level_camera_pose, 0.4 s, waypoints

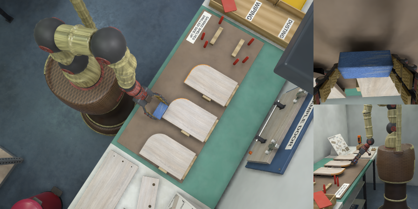R 8 1351 223, 54 77 -33, 53 -1 85, 89. Base. Camera 1417, 0 98 18, 100 0 0
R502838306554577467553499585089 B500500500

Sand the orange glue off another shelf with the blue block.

R497838305548577457567500575075
